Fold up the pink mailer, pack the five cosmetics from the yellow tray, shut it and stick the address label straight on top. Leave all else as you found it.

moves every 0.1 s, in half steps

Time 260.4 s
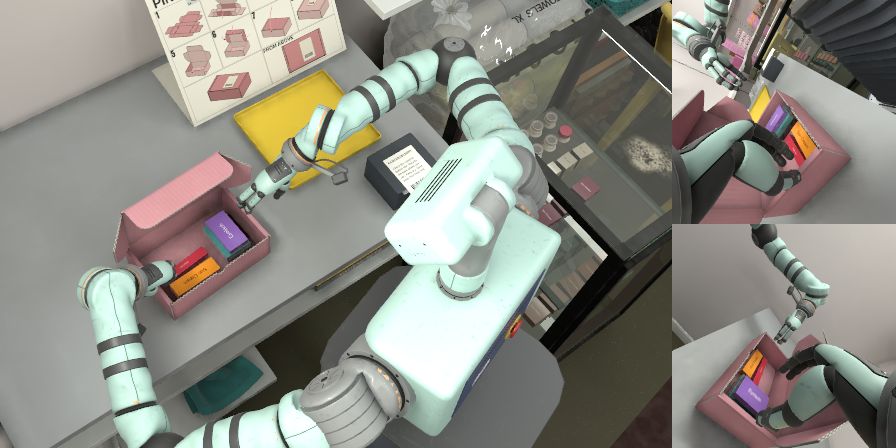C560 R490829445478597504419484444053t513506605i518572605m503573605e577789500 L444848407486597518429503430015t512474604i518447605m503446605e460817320

R512446529485504495500 L474388482499494477500t500517501i500483501m501484501
R510446528485504495500 L465384479497492470500t500516501i500484501m501485501
R505448531485508495500 L463386484497488470500m501490500
R496448534489516495500 L463394499497484476500
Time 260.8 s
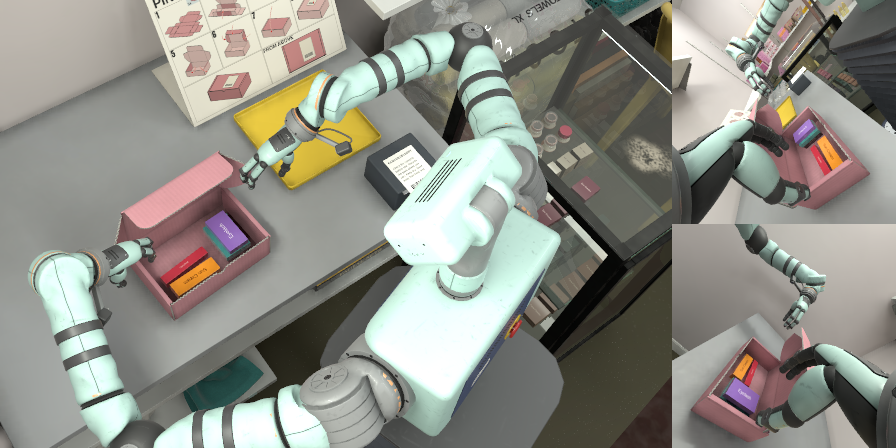C560 R492817452482598493415481452054t513506605i518572605m503573605e583781502 L436820404506598516437516424052t513493605i518429606m504428605e453801320

R470448543497536491500 L460412536494472492500
R444450554504554487500 L459434571491462508500
R430458556507558485500 L460454588490458514500
R432474550508556488500 L465472587491462516500
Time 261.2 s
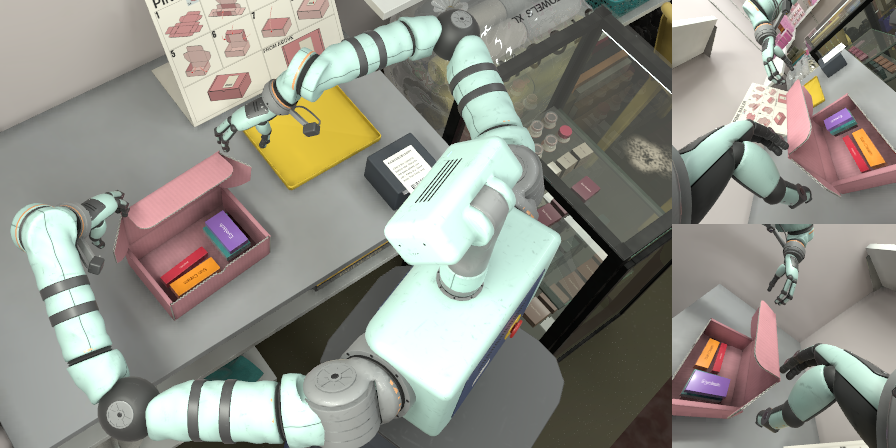C560 R480808463491600500401491487054t513506605i518572605m503573605e575772500 L426808419499600510460509409054t513494605i518428606m504427605e449790333

R451508531505538491500 L479508562494474513500
R471542512501516496500 L495542536496488505500
R483560501502500501500 L504562520499498502500
R489564495504492501500 L507564513501502503500
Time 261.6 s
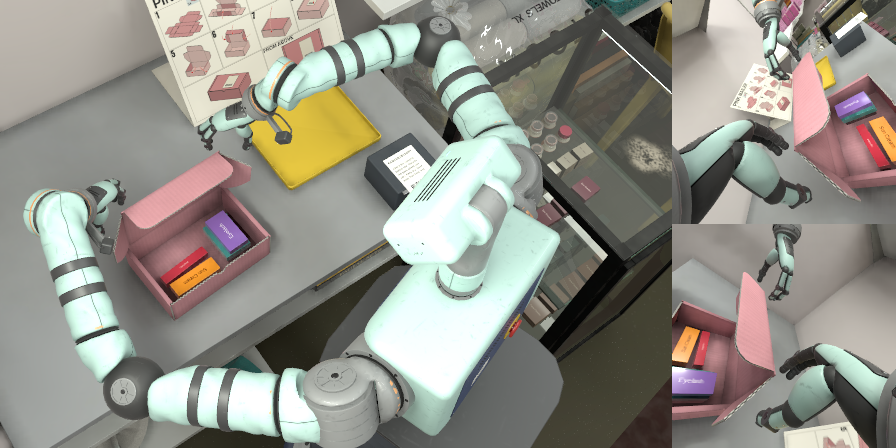C560 R473816467494600501400494497054t513506605i518572605m503573605e567774497 L424816426496600507467505406054t513494605i518428606m504427605e450792341

R494554494504492501500 L508554509501504503500
R495538494502494501500 L507538504
R499518497502496501500 L504518501
hold
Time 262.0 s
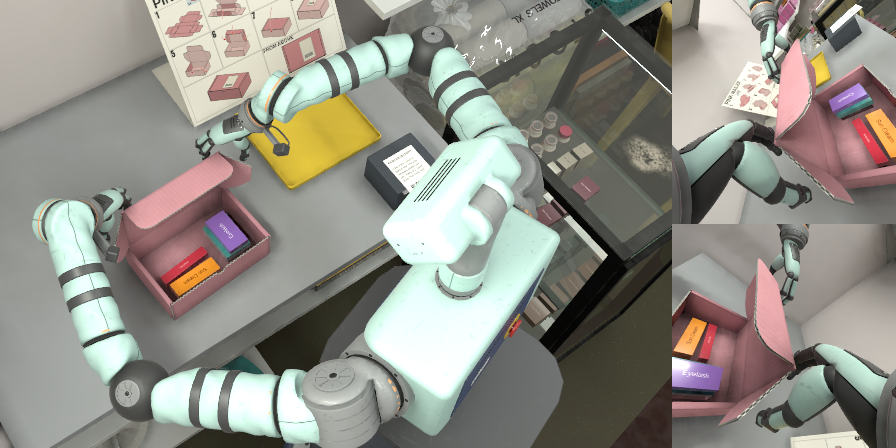C560 R472825466494600503400494492054t513506605i518572605m503573605e565779497 L425825428495600507465505406054t513494605i518428606m504427605e451797341

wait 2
R503498499
hold
R501498498
hold
